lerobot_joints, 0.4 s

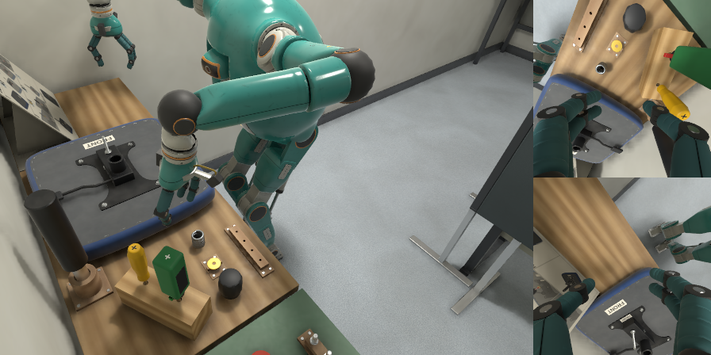R joints 105 73 -64 120 104 -95 -81, 417 -188 989, 0 -1 -100, -89 46 0, 75, tips 0 -47 145, 12 46 147, -12 46 146. L joints 62 111 -43 99 -66 77 53, 439 477 976, 12 -13 -98, 75 66 0, 57, tips 0 38 145, 12 -36 146, -12 -37 147. Torso joints 426. Base. Camera 535 989 1523, -37 -63 -68, -88 48 4
{"right_j1.pos": 104.6, "right_j2.pos": 73.4, "right_j3.pos": -63.9, "right_j4.pos": 120.0, "right_j5.pos": 103.8, "right_j6.pos": -95.4, "right_j7.pos": -80.7, "right_grip.pos": 60, "right_thumb_x.pos": 0.0, "right_thumb_y.pos": -46.7, "right_thumb_z.pos": 145.3, "right_index_x.pos": 11.5, "right_index_y.pos": 45.6, "right_index_z.pos": 146.5, "right_middle_x.pos": -11.5, "right_middle_y.pos": 45.6, "right_middle_z.pos": 146.2, "left_j1.pos": 61.7, "left_j2.pos": 110.8, "left_j3.pos": -42.8, "left_j4.pos": 99.4, "left_j5.pos": -65.6, "left_j6.pos": 76.7, "left_j7.pos": 52.6, "left_grip.pos": 45, "left_thumb_x.pos": 0.0, "left_thumb_y.pos": 37.6, "left_thumb_z.pos": 145.1, "left_index_x.pos": 11.5, "left_index_y.pos": -36.4, "left_index_z.pos": 146.4, "left_middle_x.pos": -11.5, "left_middle_y.pos": -36.5, "left_middle_z.pos": 146.6, "t1.pos": 425.8, "forward.pos": 0.0, "left.pos": 0.0, "turn_left.pos": 0.0}

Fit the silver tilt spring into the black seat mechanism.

{"right_j1.pos": 104.6, "right_j2.pos": 73.4, "right_j3.pos": -63.9, "right_j4.pos": 120.0, "right_j5.pos": 103.8, "right_j6.pos": -95.4, "right_j7.pos": -80.7, "right_grip.pos": 60, "right_thumb_x.pos": 0.0, "right_thumb_y.pos": -47.3, "right_thumb_z.pos": 145.6, "right_index_x.pos": 11.5, "right_index_y.pos": 45.9, "right_index_z.pos": 146.6, "right_middle_x.pos": -11.5, "right_middle_y.pos": 46.1, "right_middle_z.pos": 146.2, "left_j1.pos": 56.1, "left_j2.pos": 109.3, "left_j3.pos": -45.4, "left_j4.pos": 113.4, "left_j5.pos": -75.9, "left_j6.pos": 69.7, "left_j7.pos": 70.3, "left_grip.pos": 46, "left_thumb_x.pos": 0.0, "left_thumb_y.pos": 38.0, "left_thumb_z.pos": 145.1, "left_index_x.pos": 11.5, "left_index_y.pos": -37.1, "left_index_z.pos": 146.4, "left_middle_x.pos": -11.5, "left_middle_y.pos": -36.9, "left_middle_z.pos": 146.6, "t1.pos": 425.8, "forward.pos": 0.0, "left.pos": 0.0, "turn_left.pos": 0.0}
